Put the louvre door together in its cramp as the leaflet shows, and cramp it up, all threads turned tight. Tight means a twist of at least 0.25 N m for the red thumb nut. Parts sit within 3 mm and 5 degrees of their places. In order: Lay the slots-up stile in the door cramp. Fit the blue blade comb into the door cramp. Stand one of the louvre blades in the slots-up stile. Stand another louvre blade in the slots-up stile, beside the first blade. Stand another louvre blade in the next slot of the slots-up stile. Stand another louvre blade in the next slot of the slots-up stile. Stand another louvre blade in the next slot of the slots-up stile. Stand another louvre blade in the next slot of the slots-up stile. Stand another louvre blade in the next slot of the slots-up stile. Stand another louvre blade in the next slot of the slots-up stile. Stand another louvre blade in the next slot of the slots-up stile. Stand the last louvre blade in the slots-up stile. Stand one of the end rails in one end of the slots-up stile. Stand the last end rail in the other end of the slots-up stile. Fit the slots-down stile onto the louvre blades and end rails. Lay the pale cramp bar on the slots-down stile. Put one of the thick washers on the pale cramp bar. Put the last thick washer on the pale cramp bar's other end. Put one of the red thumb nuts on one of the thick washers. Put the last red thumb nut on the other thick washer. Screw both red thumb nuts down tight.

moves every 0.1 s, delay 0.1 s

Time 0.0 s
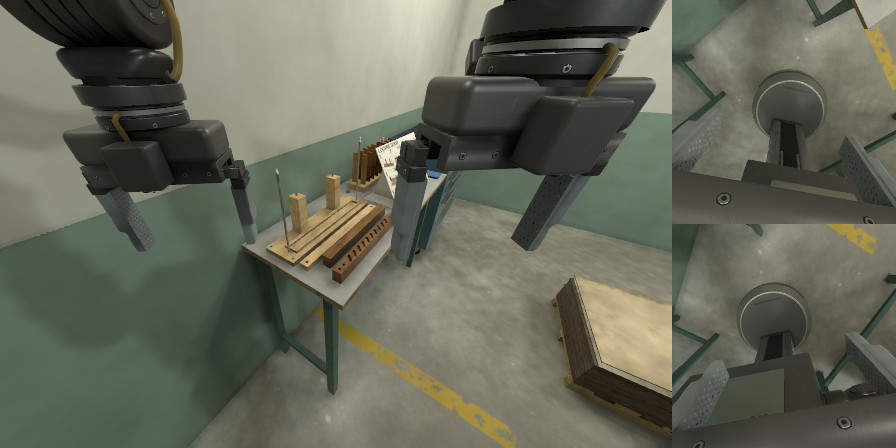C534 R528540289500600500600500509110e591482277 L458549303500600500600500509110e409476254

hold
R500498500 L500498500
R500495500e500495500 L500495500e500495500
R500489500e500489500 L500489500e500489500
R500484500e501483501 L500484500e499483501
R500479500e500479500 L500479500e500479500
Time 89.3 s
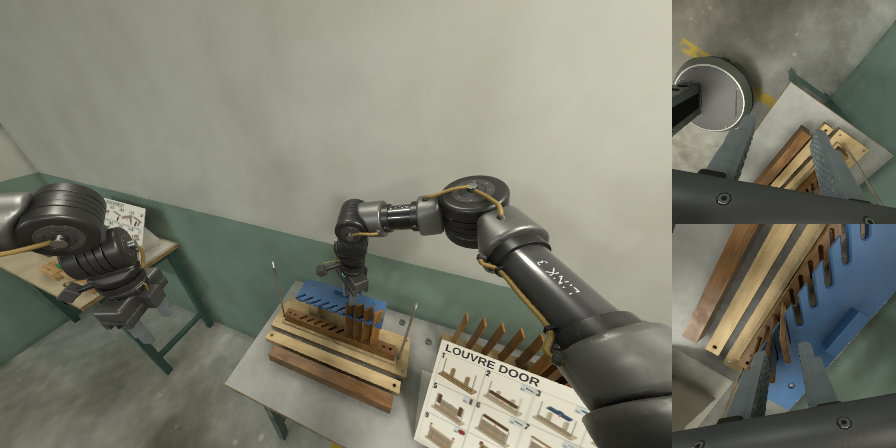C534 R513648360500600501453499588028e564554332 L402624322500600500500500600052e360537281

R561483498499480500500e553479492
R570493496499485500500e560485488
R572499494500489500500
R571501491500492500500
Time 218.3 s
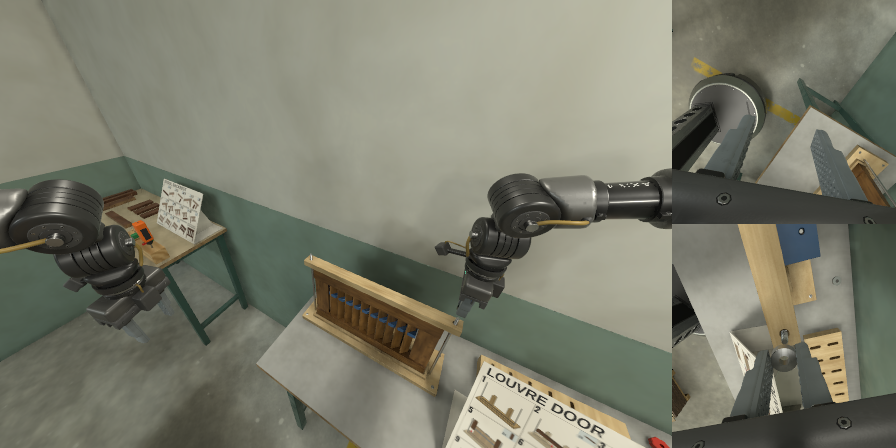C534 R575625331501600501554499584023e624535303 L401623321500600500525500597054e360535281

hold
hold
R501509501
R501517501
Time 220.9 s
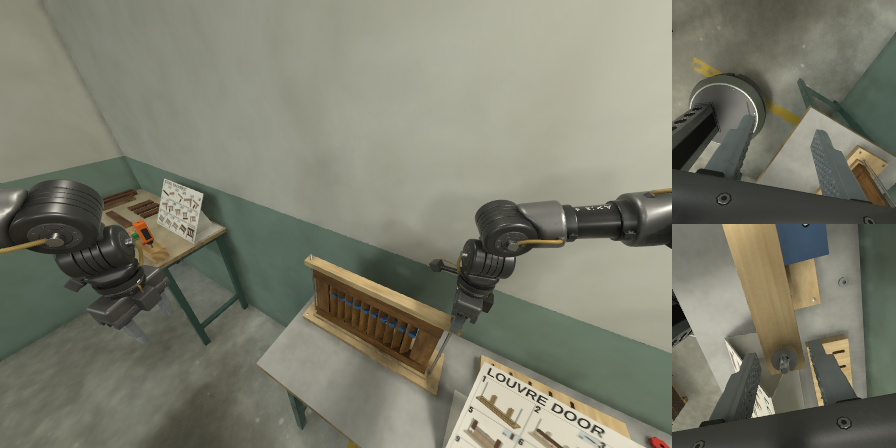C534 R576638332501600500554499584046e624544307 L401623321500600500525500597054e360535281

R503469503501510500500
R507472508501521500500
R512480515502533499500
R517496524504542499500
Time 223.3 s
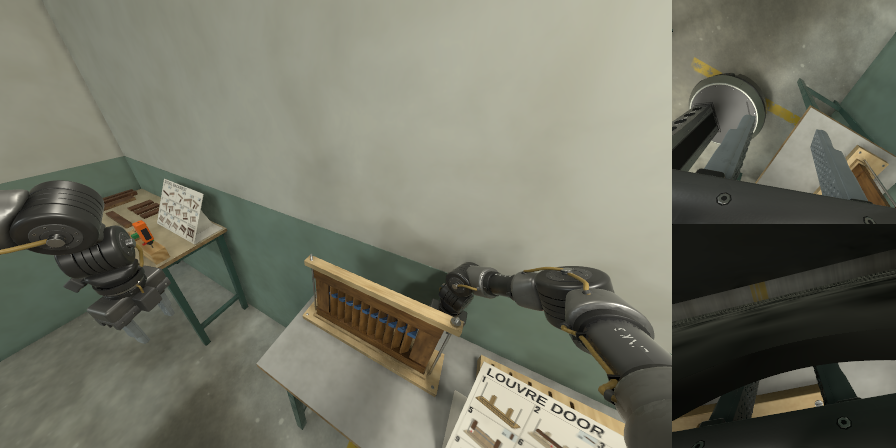C534 R596702365508599512584500446046e610594314 L401623321500600500525500597054e360535281

R500502500
R501510500
R501519500
R501525499
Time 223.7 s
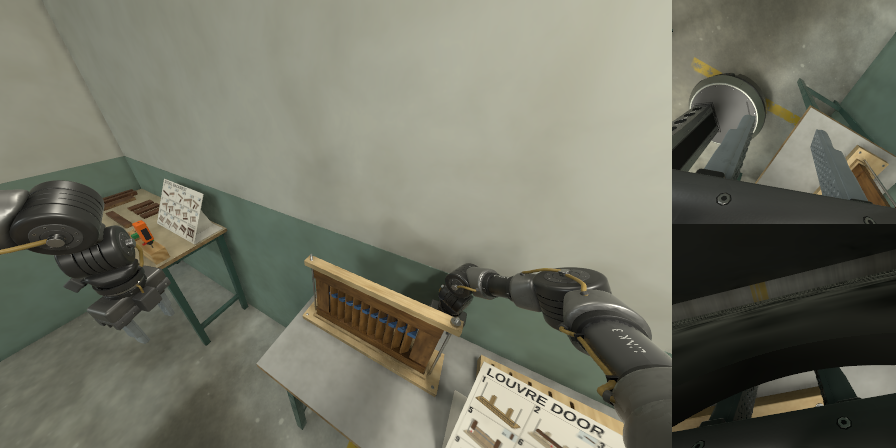C534 R596705365508599512584500446046e610595314 L401623321500600500525500597054e360535281

R501525500
R500521500
R500516500
hold
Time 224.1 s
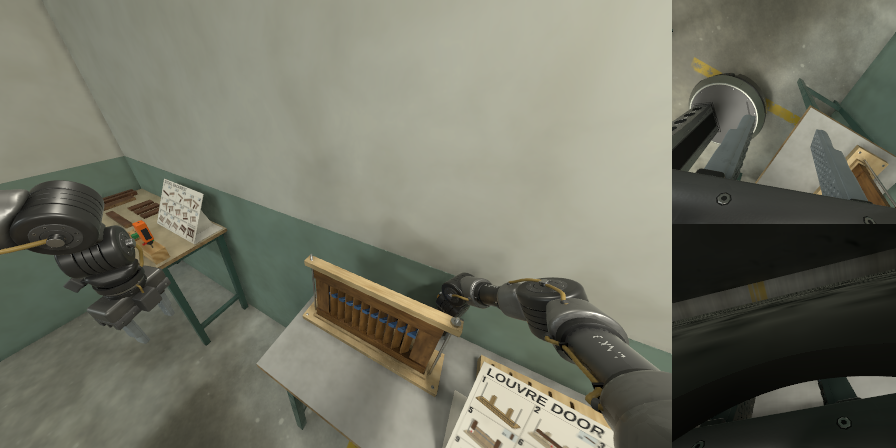C534 R596713365508599511584500446046e605601314 L401623321500600500525500597054e360535281

R501503500
R500500500
hold
hold
R500500500500500500460
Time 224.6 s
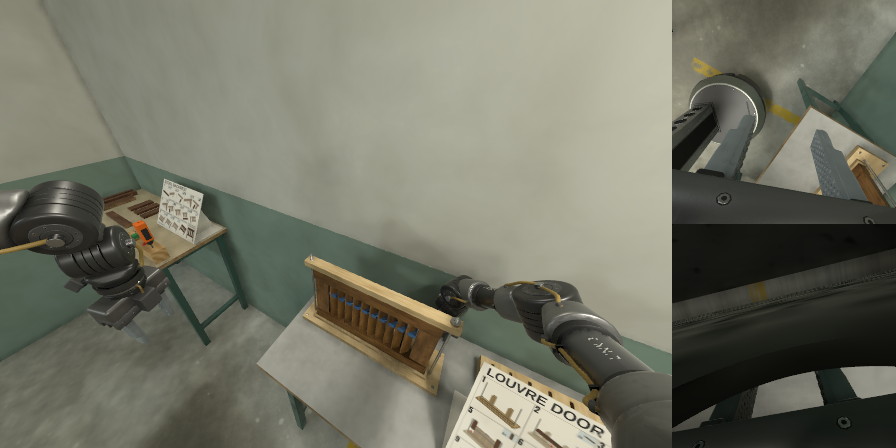C534 R596715365508599512584500446046e603603314 L401623321500600500525500597054e360535281

R500500500500500500460
R500500500500500500460
R500500500500500500471
hold
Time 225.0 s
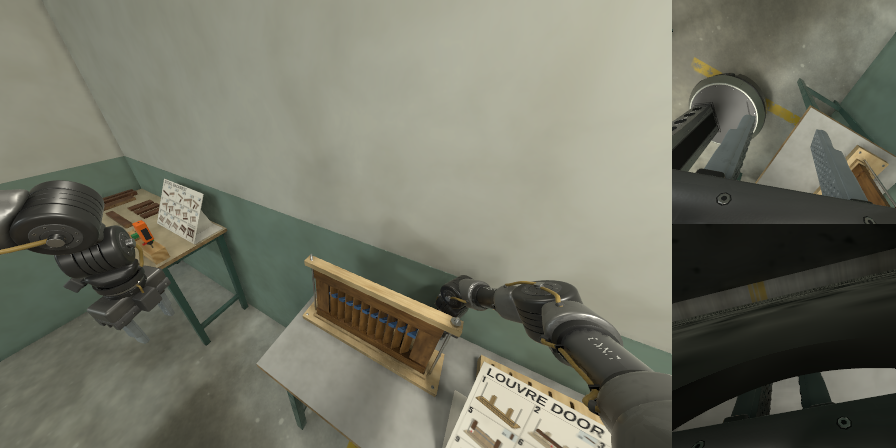C534 R596715365508599512584500446022e603603314 L401623321500600500525500597054e360535281

hold
R500496500
R501490499
R505483496
R511478489e525479496
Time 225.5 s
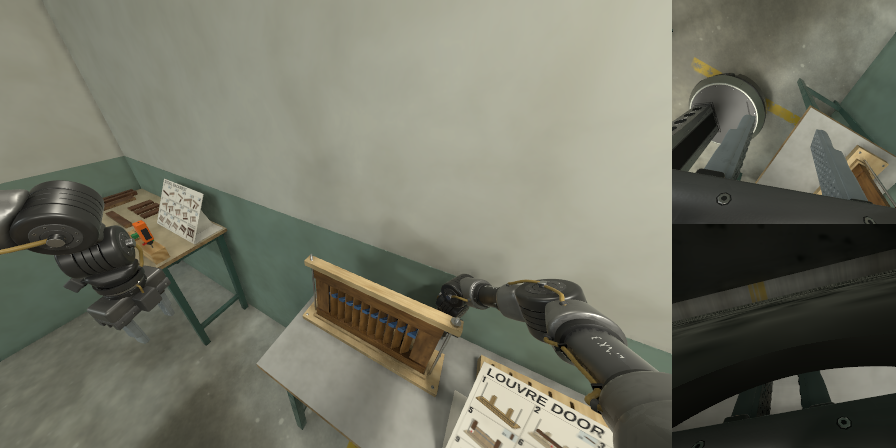C534 R596713365508599512584499446021e605602314 L401623321500600500525500597054e360535281

R517469482499499501500
R523459474498498501500
R524448472497495501500
R521441473497491501500
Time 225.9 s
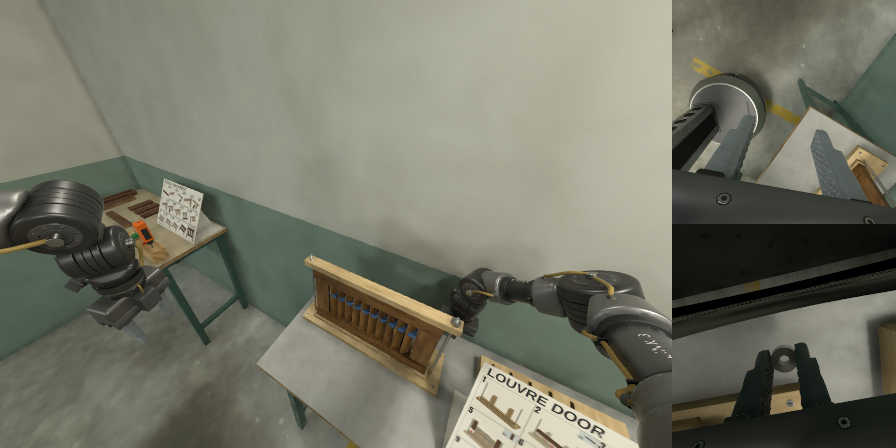C534 R603700357507599511585499448021e617592310 L401623321500600500525500597054e360535281

R512436479497488500500e534458480
R502433484496485500500e523457487
R492432491496483500500
R487432495496483500500
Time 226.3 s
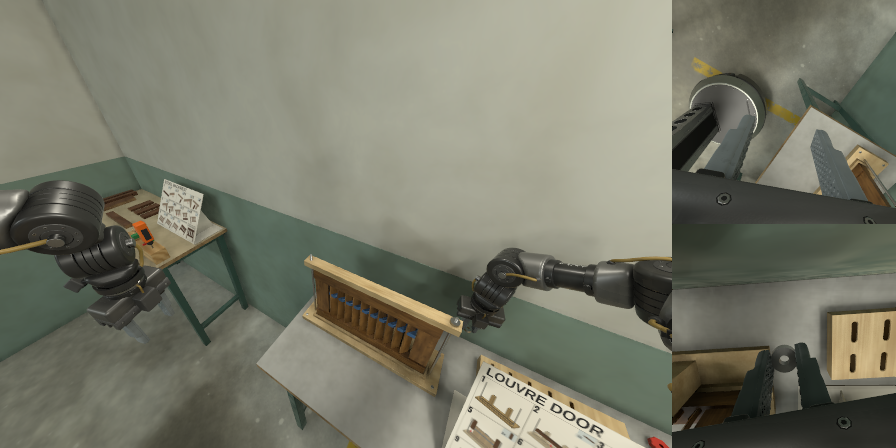C534 R606676350505599509593498463021e631576302 L401623322500600500525500597054e360535281

R483432498496485500500
R481432499496489500500e496462505
R480433499496493501500e491453507
R480435499496496501500e490446505
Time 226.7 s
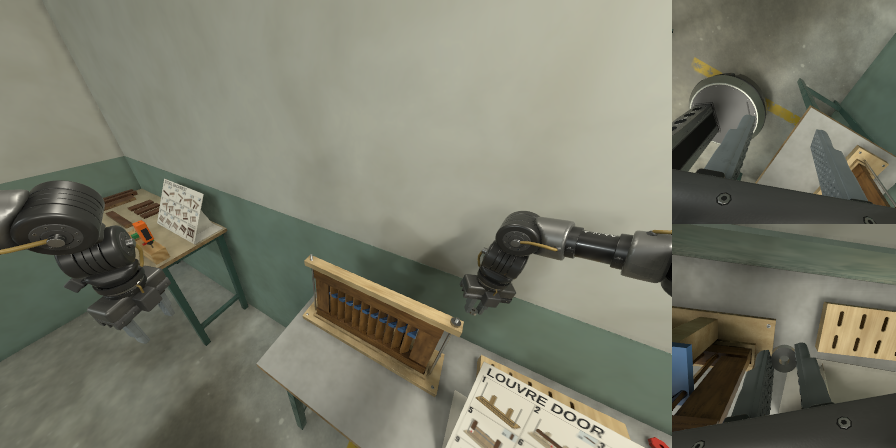C534 R599647349503600505598498481021e633558301 L401623321500600500525500597054e360535281

R482443499496497502500e487450504
R485455500496497502500e487458503
R491472501497497502500e490473502
R496486501498498501500
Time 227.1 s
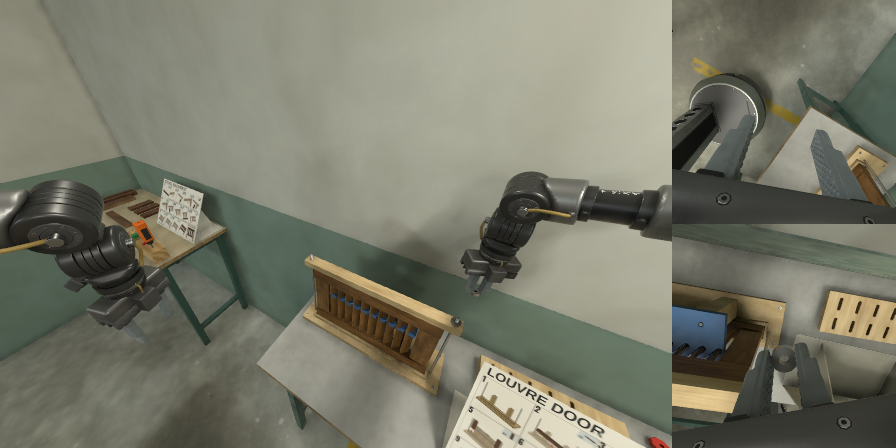C534 R594629349501600501599499484021e630544302 L401623322500600500525500597054e360535281

hold
hold
hold
B500500501
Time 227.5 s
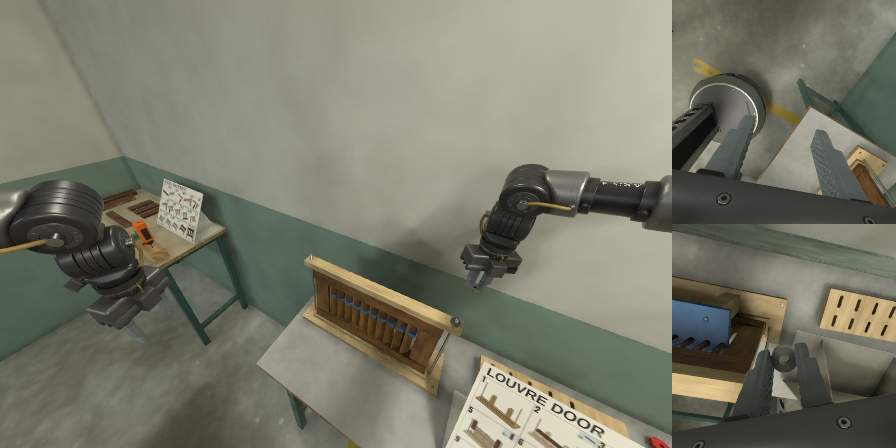C534 R593628349500600500599500486021e628541302 L401623321500600500525500597054e360535281

B500500507
B500500518
B500500531
R498500501 L498500499 B500500543
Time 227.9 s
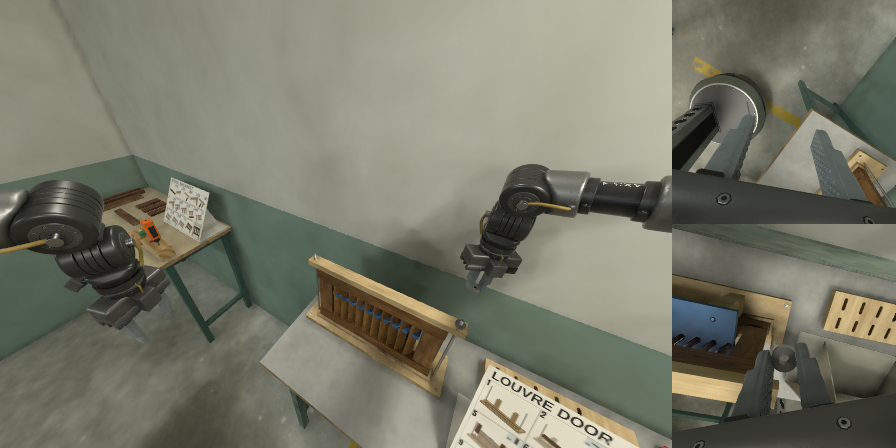C534 R593628349500600500599500486021e629541301 L401623321500600500525500597054e360535283

B500500553
R497499500 B500500562
R498499500 L498500499 B500500571
B500500577
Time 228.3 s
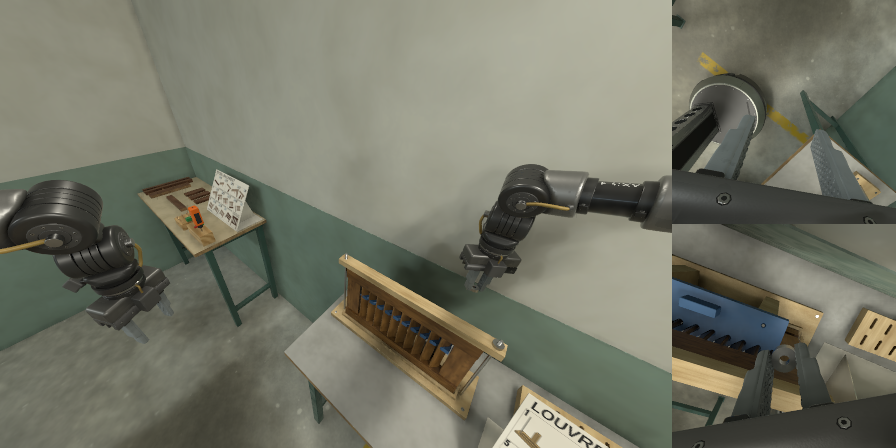C534 R593628349500600500599500486021e630541299 L401623321500600500525500597054e362535284

B500500578
R499499499 B500500579
L500500499 B500500578
L500500499 B500500576
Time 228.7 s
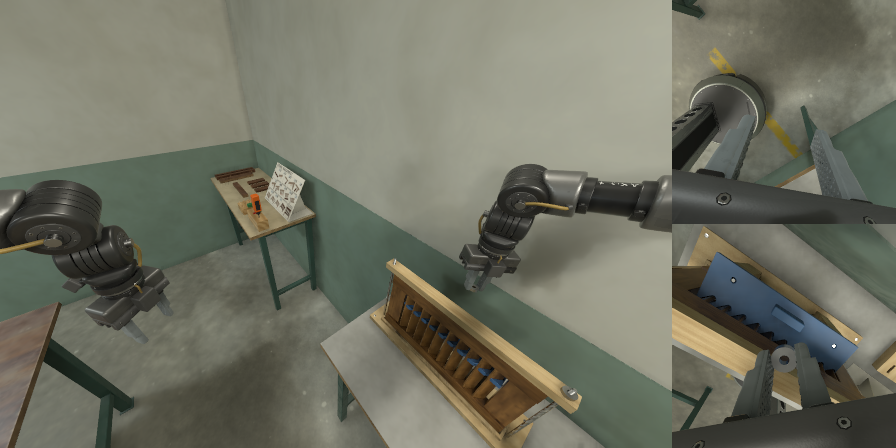C534 R593628349500600500599500486021e630541299 L401623321500600500525500597054e362535284

B500500571
B500500562
B500500553
R502500499 L502499500 B500500543
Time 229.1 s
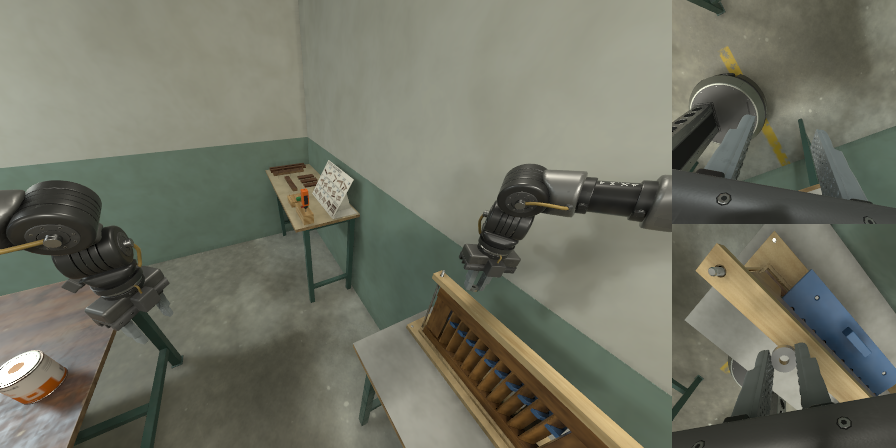C534 R593628349500600500599500486021e630541300 L401623321500600500525500597054e362535283

B500500531
B500500518
R502501500 L502500501
R503501499
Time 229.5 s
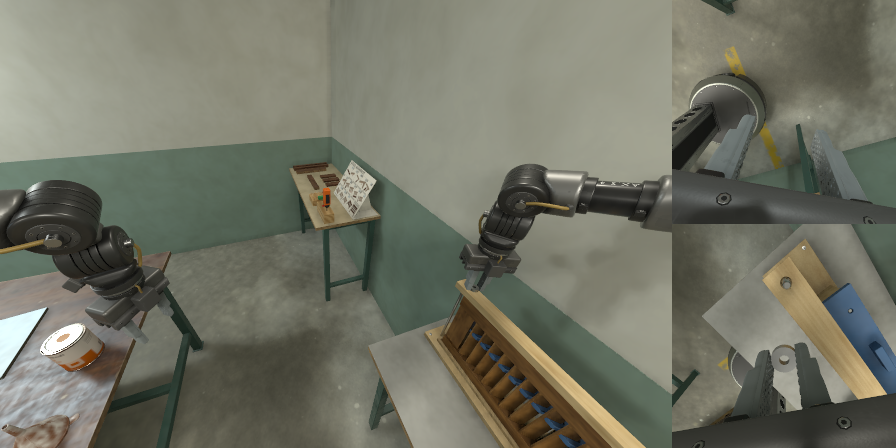C534 R593628349500600500599500486021e628541302 L401623321500600500525500597054e360535281

hold
hold
hold
R499499500
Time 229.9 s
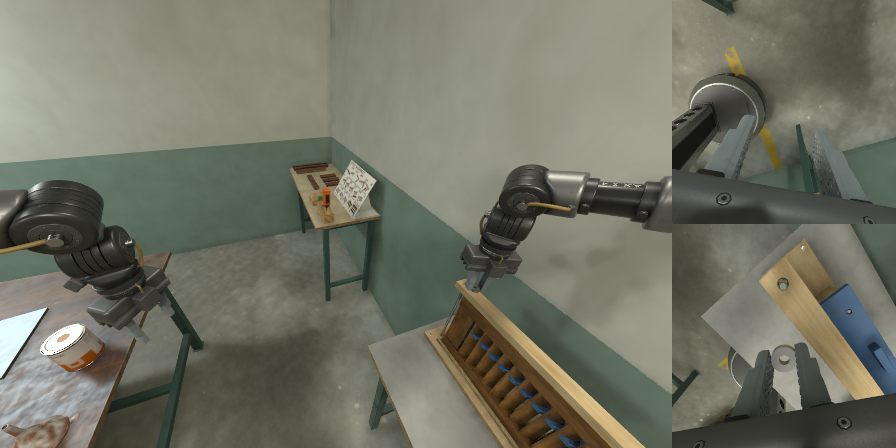C534 R593628349500600500599500486021e628541302 L401623321500600500525500597054e360535281

hold
hold
hold
R505494510502501500500
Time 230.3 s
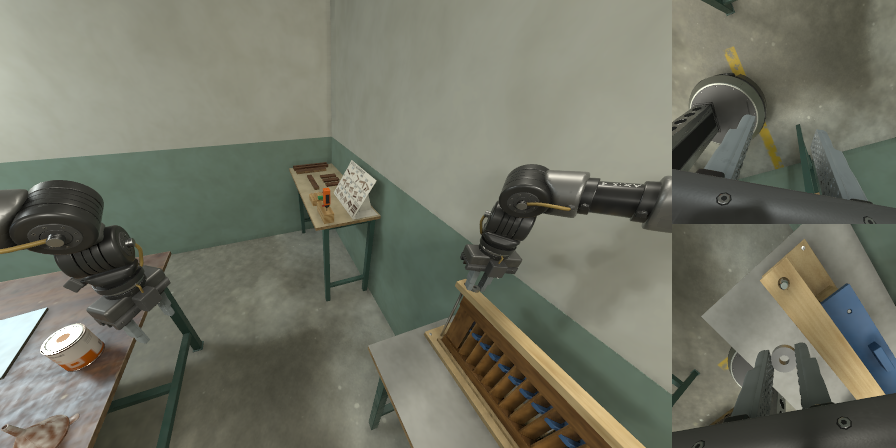C534 R593628349500600500599500486021e628541302 L401623321500600500525500597054e360535281

R509488521504501499500
R512485532508502498500
R512488535511503498500
R509497527509503498500
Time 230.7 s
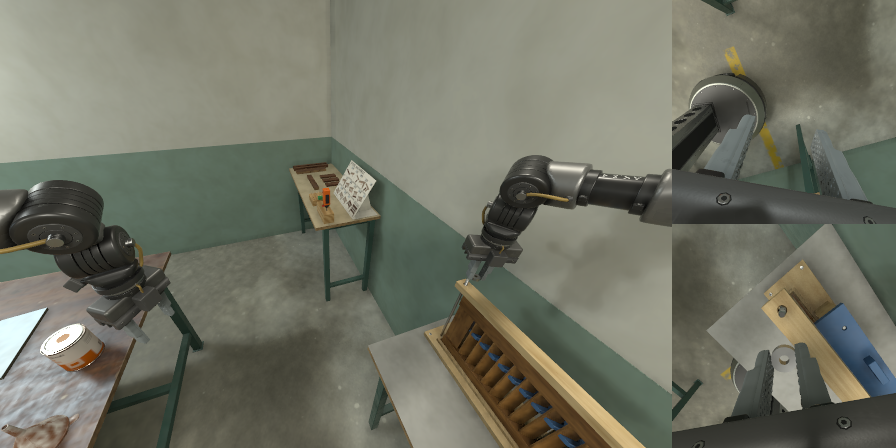C534 R597624357502600507599499484021e627540303 L401623321500600500525500597054e360535281

R505506515506502499500
R502509505
R501505501
hold
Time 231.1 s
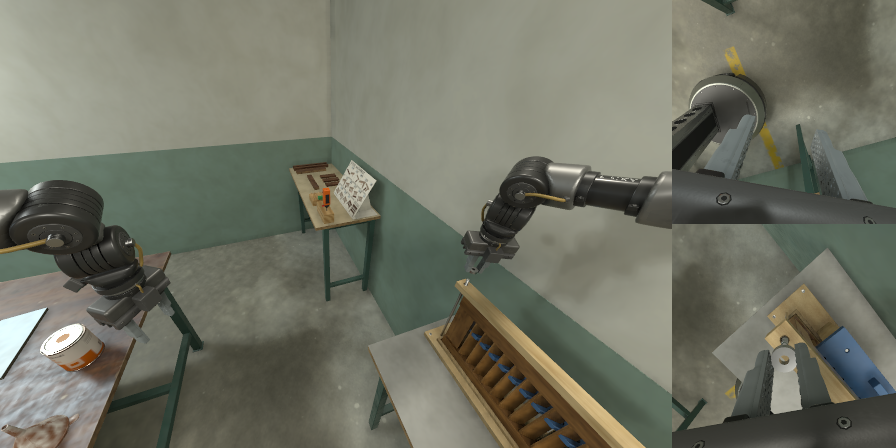C534 R599625363503599514598499481021e627541303 L401623321500600500525500597054e360535281

hold
hold
R499508500
R499516500
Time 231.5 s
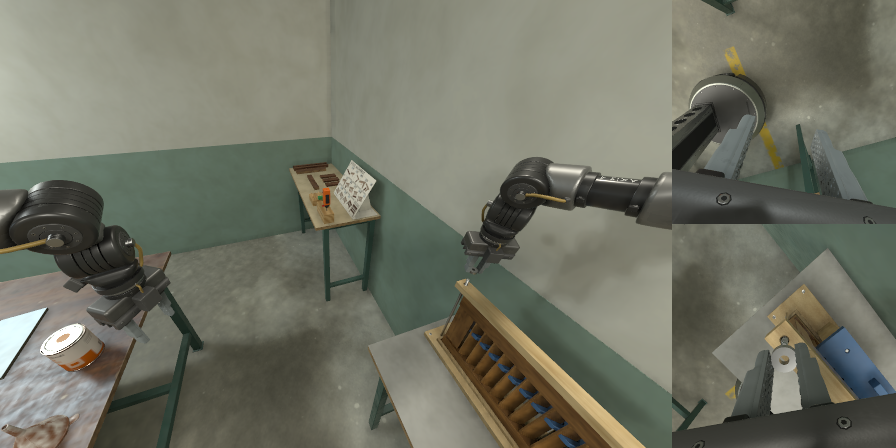C534 R599625363503599514598499481021e627542303 L401623321500600500525500597054e360535281

R499520500
R500517500e499506503
R500514500e499504502
R499512499
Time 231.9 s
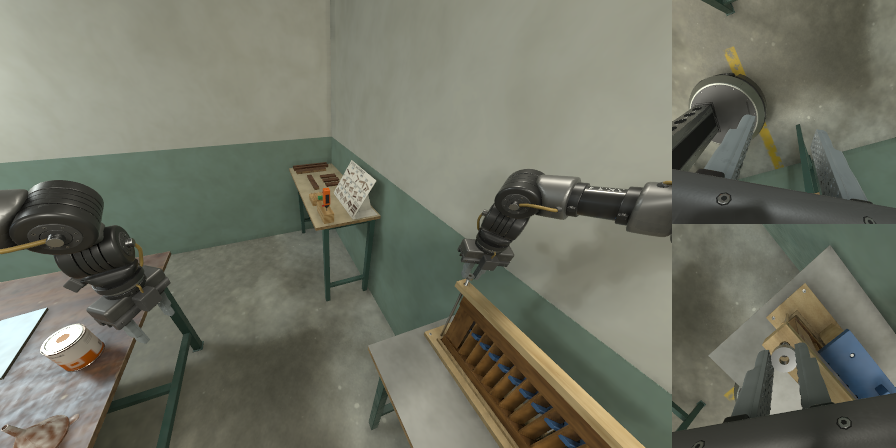C534 R599632363503599514598499481021e627545304 L401623321500600500525500597054e360535281

R500511499
R500511500
R500511500
R500511500
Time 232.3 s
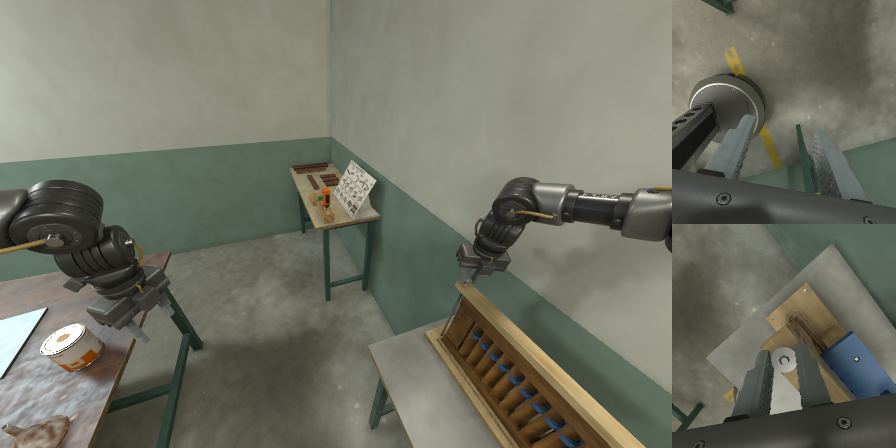C534 R599637363503599514598499481021e627546305 L401623321500600500525500597054e360535281

R500507500
hold
hold
R500501499500500500540
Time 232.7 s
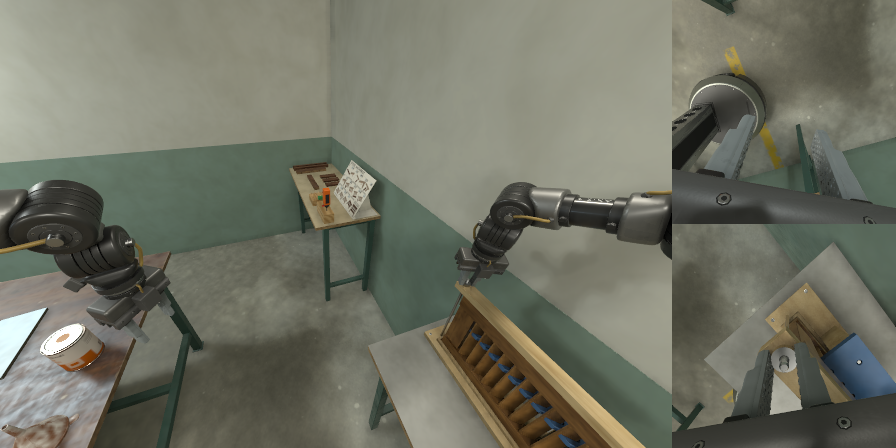C534 R599639363503599514598499481021e627548306 L401623321500600500525500597054e360535281

R500501500499500500540
R500501500499500500540
R500500500500500500540
R500499499500500500540
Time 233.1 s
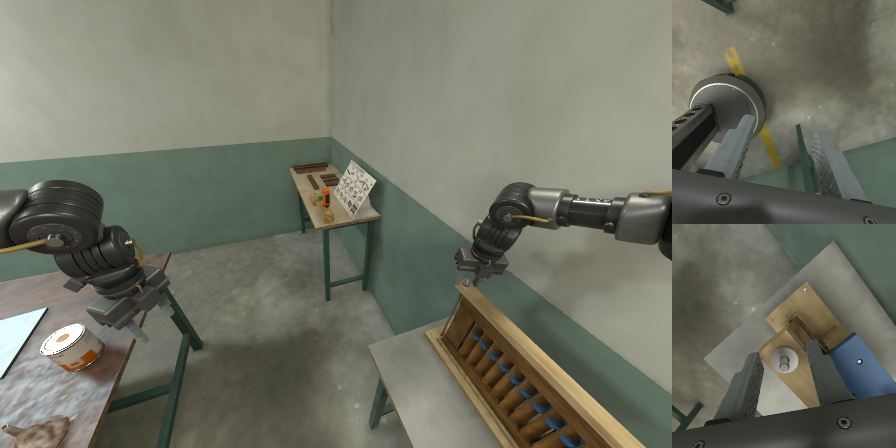C534 R599639363503599513598499481048e626548306 L401623321500600500525500597054e360535281

R500499499500500500537
hold
R500500500
R500498501
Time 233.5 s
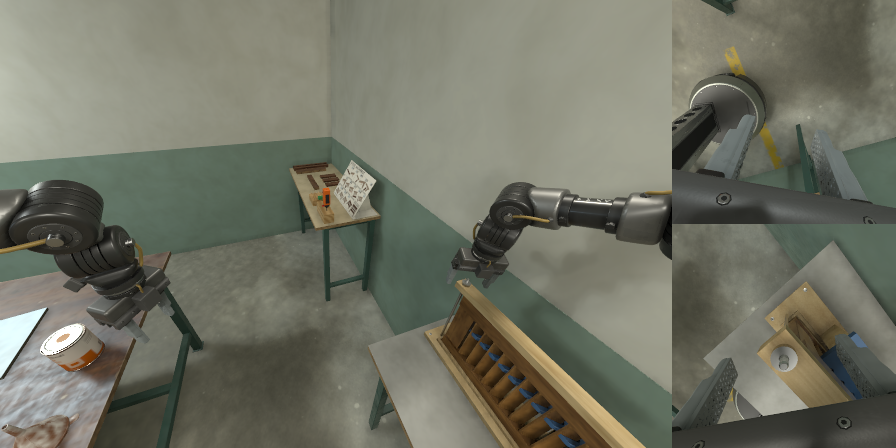C534 R599639363503599513598499481092e627548306 L401623321500600500525500597054e360535281

R500490500
R500480499
R501472492499500500500
R501468484497499501500
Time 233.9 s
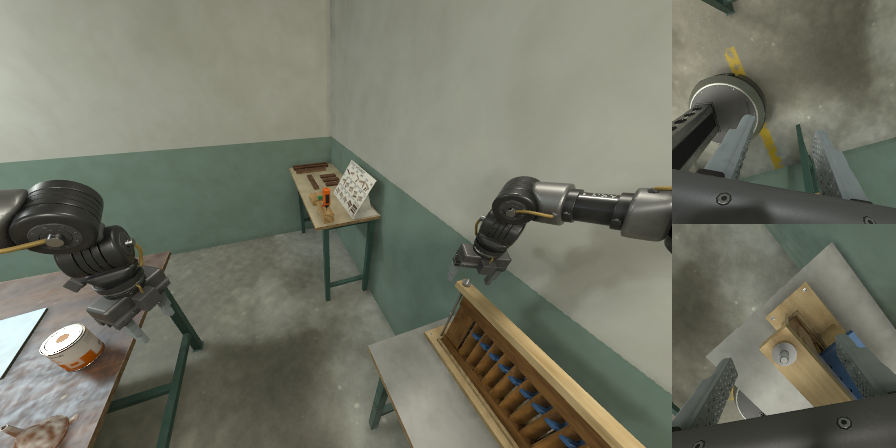C534 R599634362503599513598499481092e627547305 L401623321500600500525500597054e360535281

R503471469494498501500e511484484
R505477459492498501500e515487480
R505485459492498501500e513490482
R504491468492498502500e509493487
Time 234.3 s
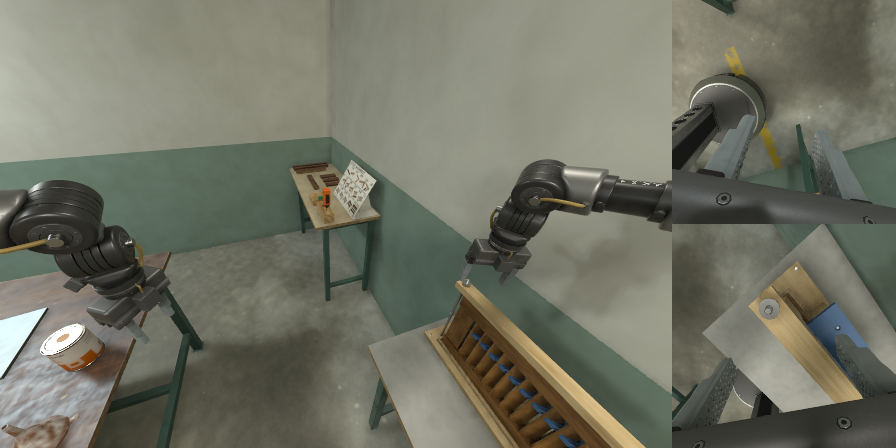C534 R600624351502600506599500484092e631541299 L401623321500600500525500597054e360535281

R502496482494498501500e503493494
hold
hold
hold
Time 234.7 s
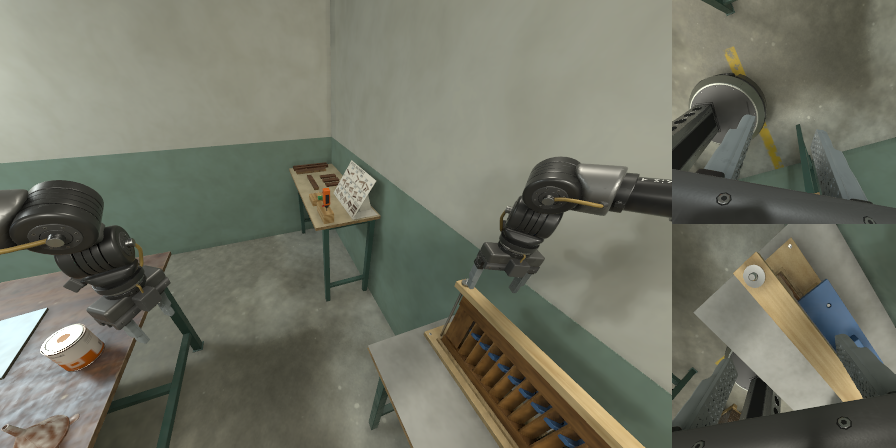C534 R600623344500600500599500486092e633539296 L401623321500600500525500597054e360535281

hold
B497500502
B489500509
B477500518
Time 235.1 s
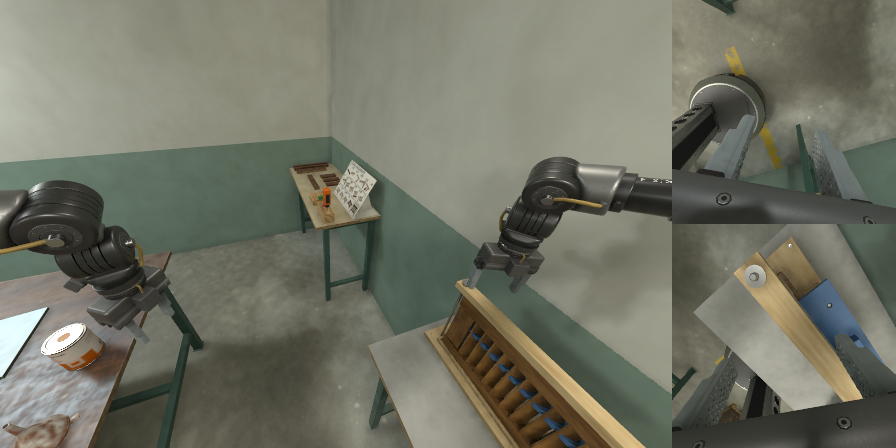C535 R600623344500600500599500486092e633539295 L401623321500600500525500597054e360535281

B465499528
L498498493 B455499536
R498496494 B446498543
B439497547
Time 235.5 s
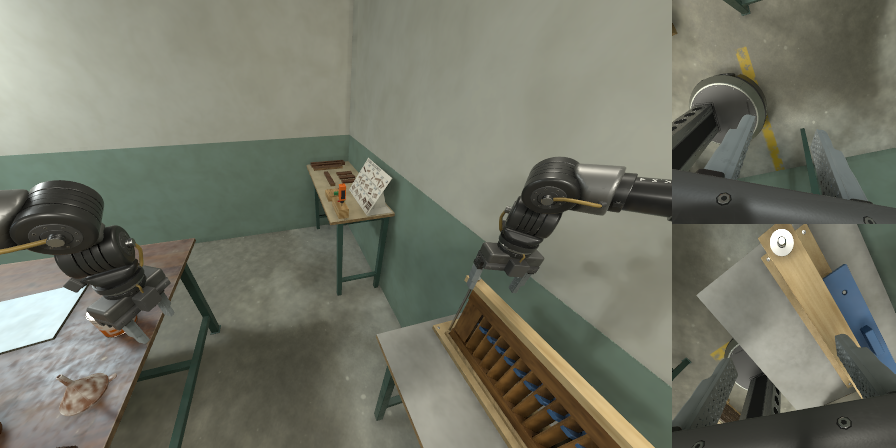C535 R600623344500600499599500486092e634539296 L401623321500600500525500597054e361535285

R500500499 B434497551
L501499499 B433497550
B434497550
L501499499 B437497549
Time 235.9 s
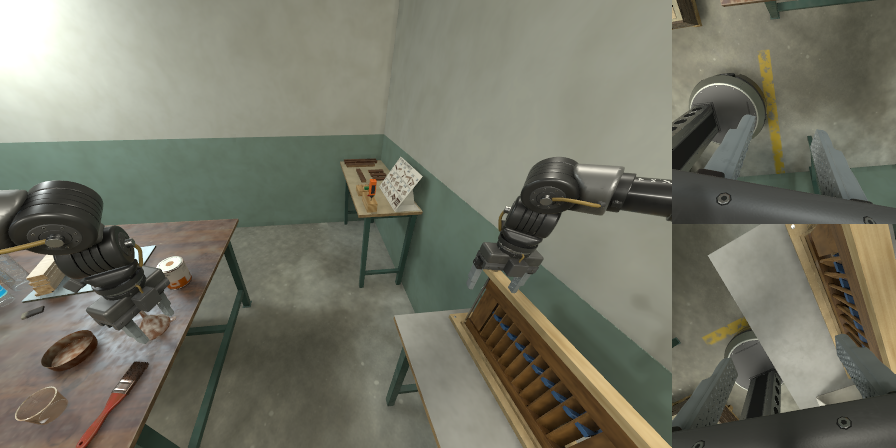C534 R600623345500600500599500486092e634539297 L401623321500600500525500597054e361535287

B441497545
B449498539
B459499531
L502501504 B469499523
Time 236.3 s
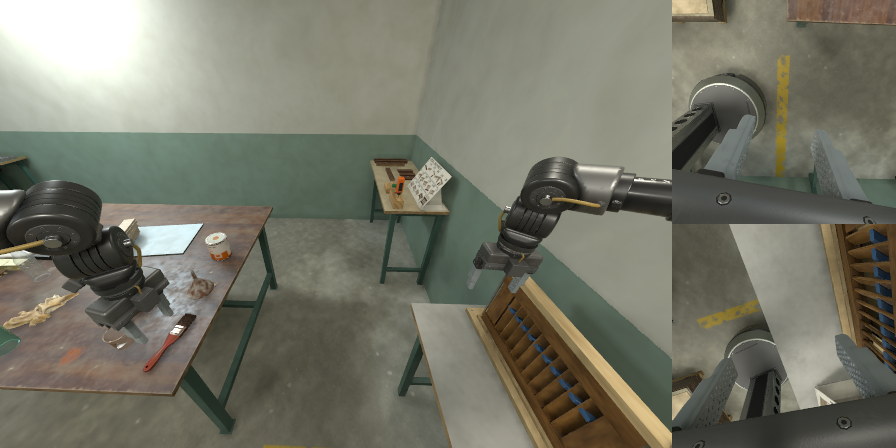C534 R600622345500600500599500486092e634539299 L401623322500600501525499597054e361535286

R502502504 B481499515
R502502503 L502501506 B493500504
B499500494
B501500486
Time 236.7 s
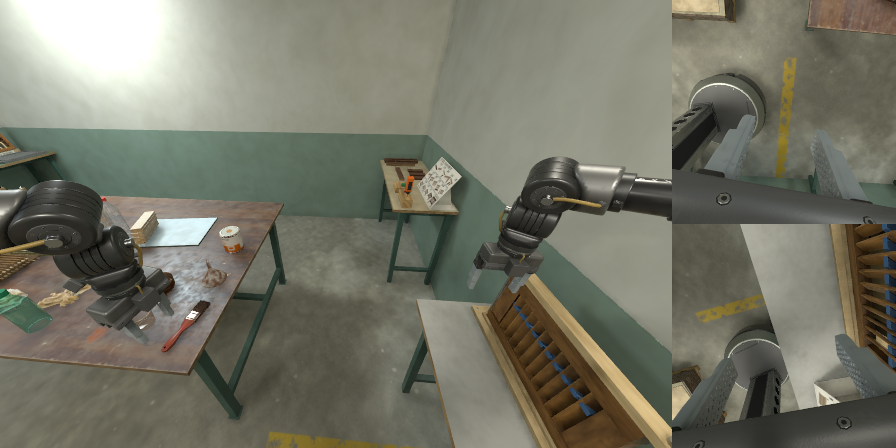C534 R600622345500600500599500486092e633539297 L401623322500600501525499597054e360535281

B500500478
R502499498 B500500470
L502499497 B500500462
B500500453
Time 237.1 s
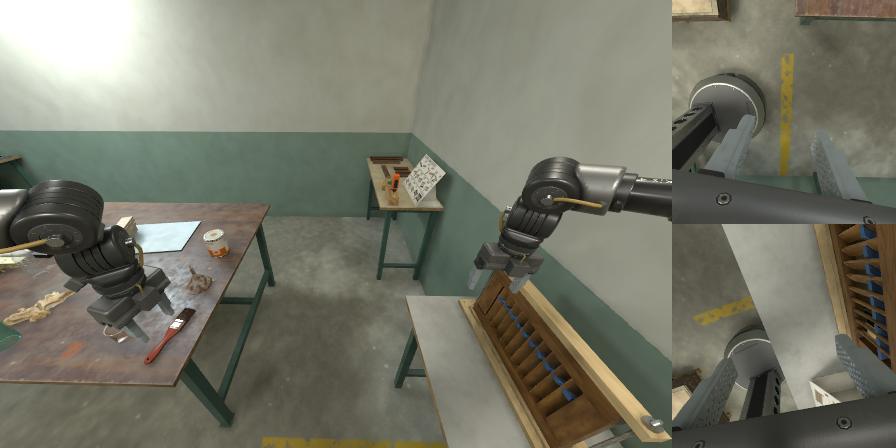C534 R600623344500600500599500486092e632539297 L401623322500600500525500597054e360535279

R501501500 L502500501 B500500445
B500500440
R501501500 B501500434
B500500429
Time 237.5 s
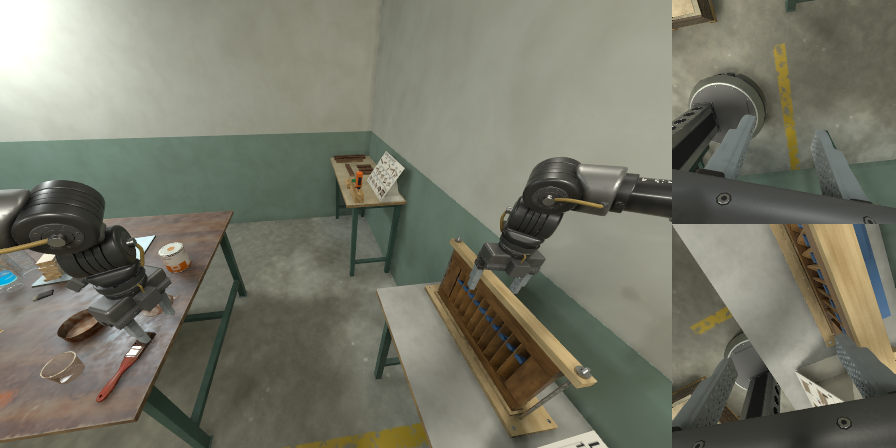C534 R601623344500600500599500486092e631539298 L402623322500600500525500597054e359535277

R501499498 L501499499 B500500424
B500500420
B500500417
R501500500 B500500415
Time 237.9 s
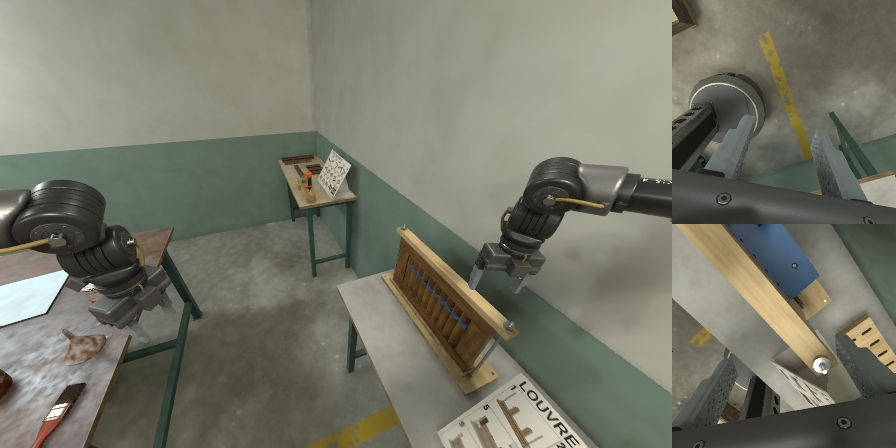C534 R601623344500600500599500486092e631539300 L402623322500600500525500597054e358535277

B500500415
B500500414
B500500416
B500500416
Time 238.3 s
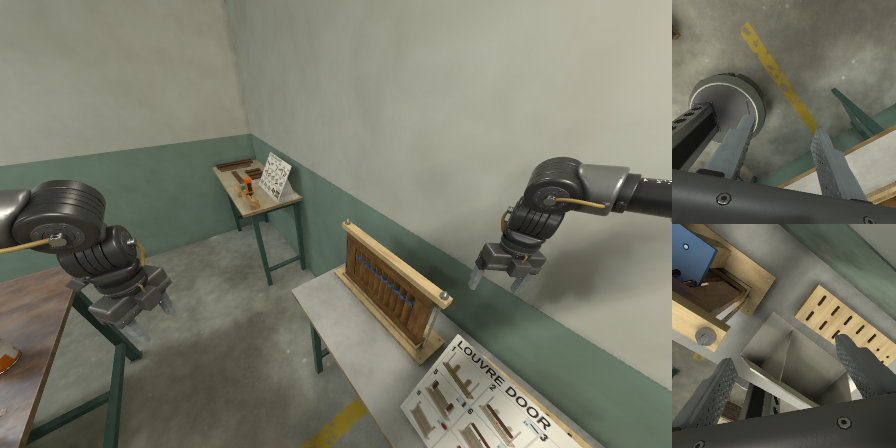C534 R601623344500600500599500486092e633539295 L402623322500600500525500597054e360535281

B500500418
B500500423
R499500500 B500500428
B500500432
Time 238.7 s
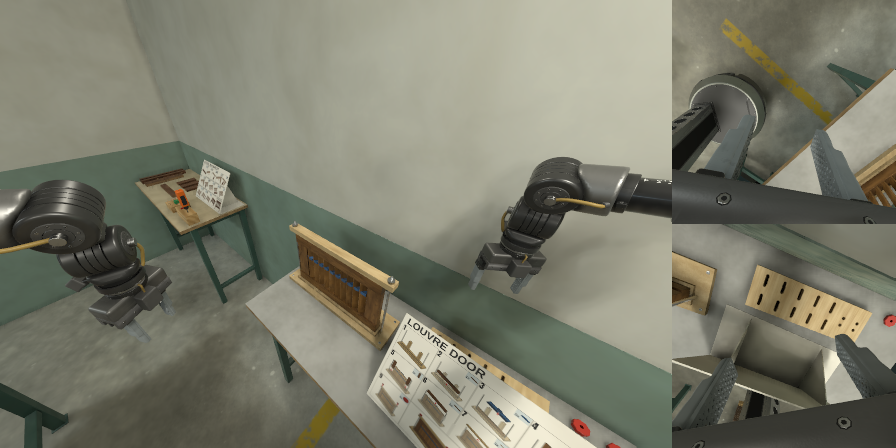C534 R601623344500600500599500486092e631539299 L402623322500600500525500597054e358535278

B500500438
L499500499 B500500445
B500500452
R499500500 B500500459
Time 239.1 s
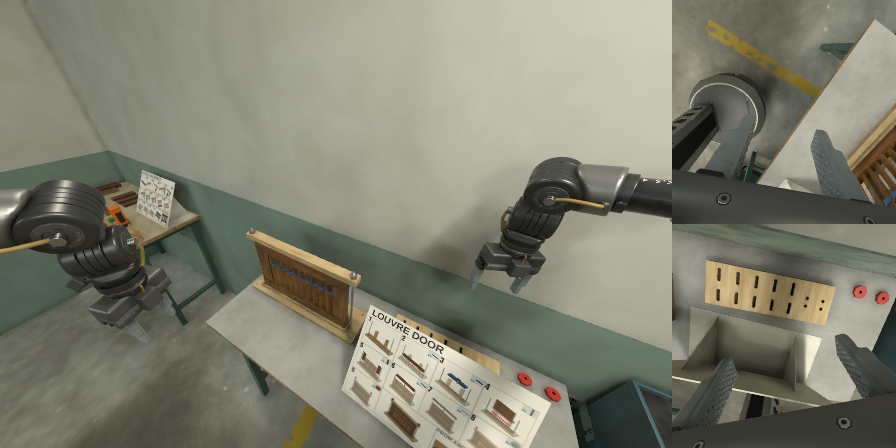C534 R601623344500600500599500486092e632539298 L402623322500600500525500597054e359535279

B500500468
L498500499 B500500476
R498499500 B500500485
R498499501 B500500493
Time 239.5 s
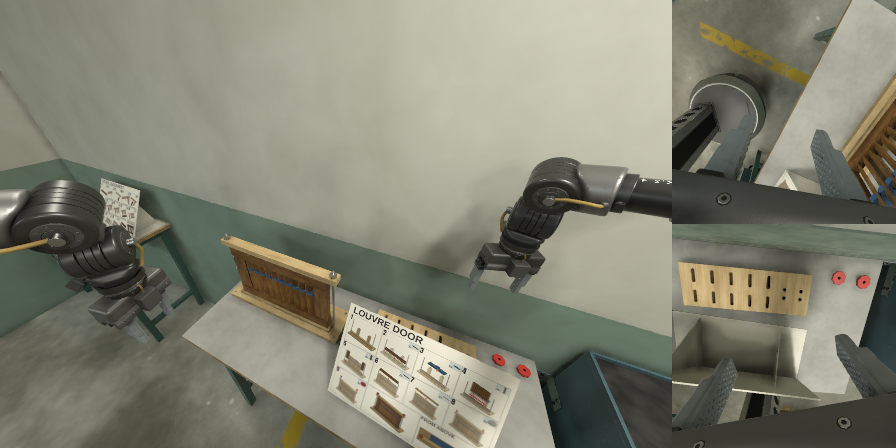C534 R600623344500600500599500486092e632539296 L401623322500600500525500597054e360535280

hold
hold
hold
hold
